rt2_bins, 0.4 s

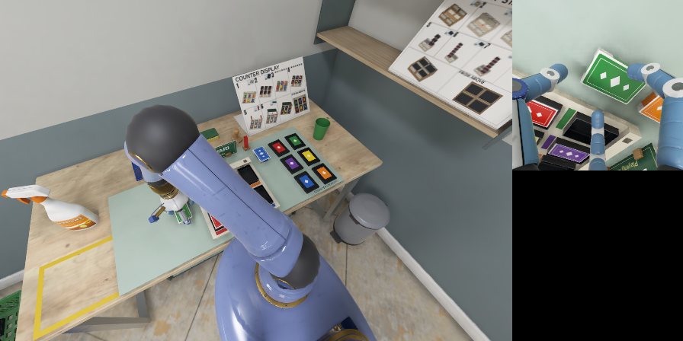R 429 205 62, 0 -1 -100, 100 5 0, 77, tips 0 -47 147, 40 23 147, -40 23 147. Base. Camera 5 117 780, 52 -28 -81, -47 -88 0

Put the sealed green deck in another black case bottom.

0 130 133 124 128 128 128 118 128 128 128 128 128 128 128 128 128 128 128 128
